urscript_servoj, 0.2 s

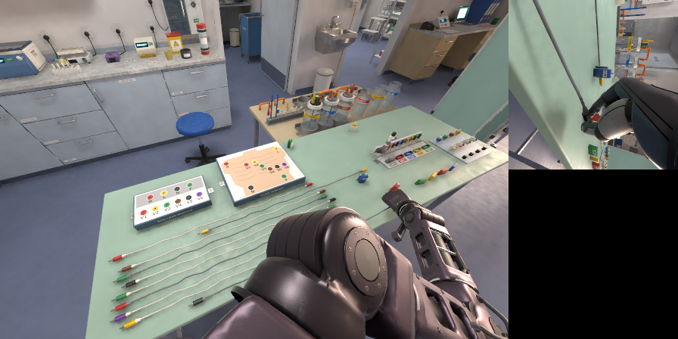R joints -56 11 74 82 64 -23 -67, -130 -650 895, -38 -60 -71, 84 -54 0, 2, tips 12 29 104, 14 50 105, 6 37 56, -8 35 50, -18 34 46. Torso joints 762. Base. Head -56 48. Camera 91 -69 1482, 37 -56 -74, -83 -55 0
servoj([-0.9746, 0.1850, 1.2964, 1.4369, 1.1166, -0.4026, -1.1720])
rq_move(250)
set_thumb([0.012, 0.029, 0.104])
set_index([0.014, 0.050, 0.105])
set_middle([0.006, 0.037, 0.056])
set_ring([-0.008, 0.035, 0.050])
set_little([-0.018, 0.034, 0.046])
set_torso([0.762])
set_base([0.000, 0.000, 0.0000])
set_head([-0.9856, 0.8304])

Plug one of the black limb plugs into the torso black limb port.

servoj([-0.9751, 0.1864, 1.3192, 1.4722, 1.1496, -0.4531, -1.1548])
rq_move(255)
set_thumb([0.013, 0.037, 0.102])
set_index([0.015, 0.042, 0.103])
set_middle([0.005, 0.037, 0.057])
set_little([-0.018, 0.034, 0.045])
set_base([0.000, 0.000, -0.0002])
